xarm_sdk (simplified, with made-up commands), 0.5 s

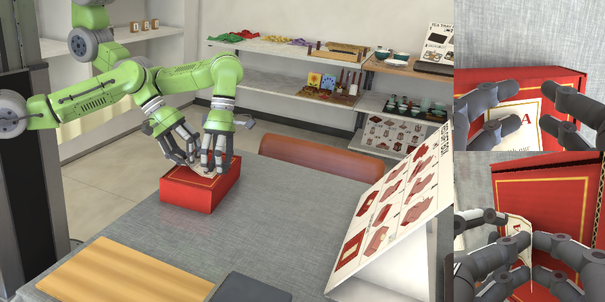R 480 104 97, 68 7 -73, -73 -8 -68, 0, tips 19 -5 146, 18 8 145, -18 8 145, -18 -6 146. L 552 104 86, 13 -36 -93, 11 -92 37, 19, tips 18 18 147, 18 -17 146, -18 -15 145, -18 17 146. Base. Camera 961 -690 551, -39 82 -42, 89 46 6
right.set_servo_cartesian([480.1, 103.8, 96.7, -136.9, 0.0, -83.7])
right.set_gripper_position(0)
right.move_thumb(18.6, -4.7, 145.7)
right.move_index(18.4, 8.1, 145.0)
right.move_middle(-18.4, 7.9, 145.2)
right.move_ring(-18.4, -5.5, 145.5)
left.set_servo_cartesian([551.9, 103.7, 86.1, 158.2, -4.6, 8.5])
left.set_gripper_position(129)
left.move_thumb(18.3, 17.7, 146.6)
left.move_index(18.4, -17.5, 146.4)
left.move_middle(-18.4, -15.2, 145.3)
left.move_ring(-18.4, 17.5, 146.4)
base.move(0.0, 0.0, 0.0)

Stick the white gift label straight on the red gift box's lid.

right.set_servo_cartesian([457.2, 101.3, 104.7, -137.0, 0.0, -83.7])
right.set_gripper_position(78)
right.move_thumb(18.5, -14.5, 145.8)
right.move_index(18.4, 17.7, 144.9)
right.move_middle(-18.4, 16.5, 145.3)
right.move_ring(-18.4, -14.6, 145.8)
left.set_servo_cartesian([551.6, 103.2, 82.3, 158.2, -4.5, 8.5])
left.set_gripper_position(142)
left.move_thumb(18.3, 17.8, 146.6)
left.move_index(18.4, -19.2, 147.4)
left.move_middle(-18.4, -24.2, 149.3)
left.move_ring(-18.4, 18.5, 146.3)
base.move(0.0, -0.1, 0.0)
